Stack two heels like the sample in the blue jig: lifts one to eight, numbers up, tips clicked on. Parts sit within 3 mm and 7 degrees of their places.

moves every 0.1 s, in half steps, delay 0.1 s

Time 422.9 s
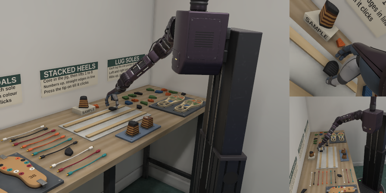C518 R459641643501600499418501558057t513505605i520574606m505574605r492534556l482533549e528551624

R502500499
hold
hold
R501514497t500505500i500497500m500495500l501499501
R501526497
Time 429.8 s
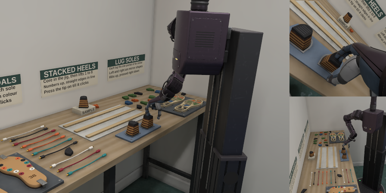C518 R519630583499600500419499558049t513508604i520570605m505569604r492534556l482532550e560551622

R502526499i500501501m500502502
Ri500502501
Ri500502502m500503503
hold
Ri500503502m501504503
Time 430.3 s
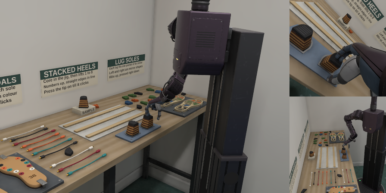C518 R518631583496600502419496558048t513508604i520569604m505569604r492534556l482532550e561552621

R501518502t500489500i501516500m501517502
R501506502t500481499i501525496m501528500
R483490496i500525495m501531499
R456472482497498495500i500511497m501531497
R433464464498496497500i500499501m500506498e512534478
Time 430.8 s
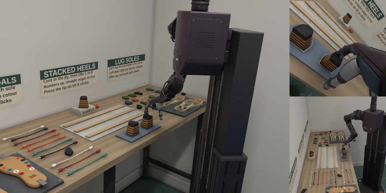C518 R518629582498600501419498558080t513492604i520591603m506591606r492534556l482532550e560551622

R418466447499494498500m500492501e557578432
R413468455500494500500i500496502m499488502e566600401
R409466474500492500500e548604384
R424468514500490500500e534570406
R458472566500490500500e524498485
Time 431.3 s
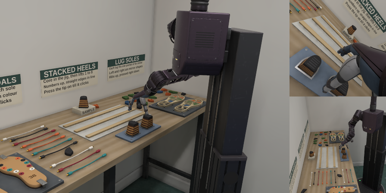C518 R497620573500600500416500554080t513489603i520590604m505591605r492534556l482532550e569571603

R486474600503492501500e519438554
R498474607501492502500
R499476602501492502500
R498476593501494502500e517430539
R497480575502496499500e519464512
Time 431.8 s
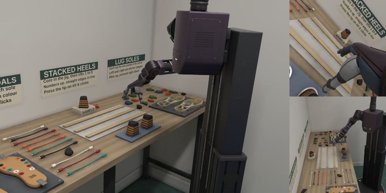C518 R492613597500600499412500547080t513489603i520589604m505590605r492534556l482532550e574559611

R498486550502496499500e517492494
R498494527e513504490
R499498510
hold
hold
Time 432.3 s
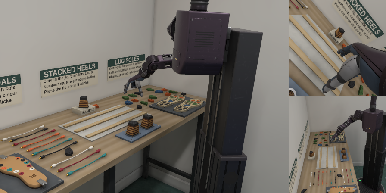C518 R491610609500600500410500544080t513489603i520589604m505590605r492534556l482532550e578554612

hold
hold
hold
hold
hold
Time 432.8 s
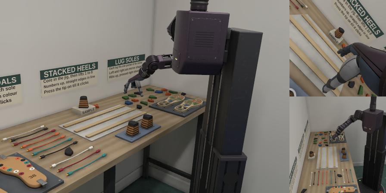C518 R491610609500600500410500545080t513489603i520589604m505590605r492534556l482532550e578554612

hold
hold
hold
hold
hold
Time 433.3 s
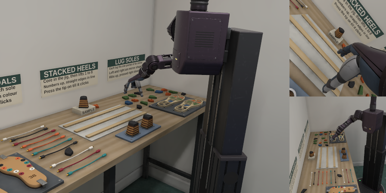C518 R491610609500600500410500545080t513489603i520589604m505590605r492534556l482532550e578554612

done
